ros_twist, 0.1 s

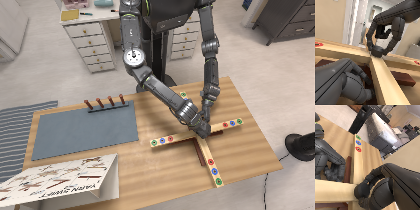R 691 -153 94, 0 -1 -100, 71 71 -1, 23, tips 10 21 104, 20 58 105, 5 55 104, -8 34 54, -18 33 49. L 632 -123 30, 1 -82 -57, -100 -1 0, 5, tips 13 -27 105, 13 -52 105, 5 -37 62, -8 -34 55, -18 -33 50. Base. Camera 798 -442 767, -43 23 -88, 45 89 1

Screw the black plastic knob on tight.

right_twist: {linear: {x: -0.007, y: 0.007, z: -0.003}, angular: {x: -0.01, y: 0.03, z: -1.87}}
right_gripper: {position: 0.006}
right_thumb: {thumb_x: 0.000, thumb_y: 0.000, thumb_z: 0.000}
right_index: {index_x: -0.001, index_y: -0.016, index_z: -0.003}
right_middle: {middle_x: 0.008, middle_y: -0.013, middle_z: 0.001}
right_ring: {ring_x: 0.000, ring_y: 0.000, ring_z: 0.000}
right_little: {little_x: -0.003, little_y: 0.000, little_z: -0.016}
left_twist: {linear: {x: 0.000, y: 0.000, z: 0.000}, angular: {x: 0.00, y: 0.00, z: 0.00}}
left_gripper: {position: 0.008}
left_thumb: {thumb_x: 0.000, thumb_y: 0.000, thumb_z: 0.000}
left_index: {index_x: 0.000, index_y: 0.000, index_z: 0.000}
left_middle: {middle_x: 0.000, middle_y: 0.000, middle_z: 0.000}
left_ring: {ring_x: 0.000, ring_y: 0.000, ring_z: 0.000}
left_little: {little_x: 0.000, little_y: 0.000, little_z: 0.000}
cmd_vel: {linear: {x: 0.000, y: 0.000}, angular: {z: 0.00}}
